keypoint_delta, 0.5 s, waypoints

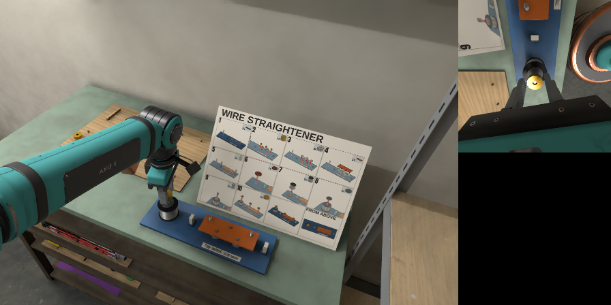R -125 659 559, 1 100 0, -17 0 -99, 37. Camera 763, 4 67 74, 100 -7 0

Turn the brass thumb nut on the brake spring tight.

R502500500472500481521500519
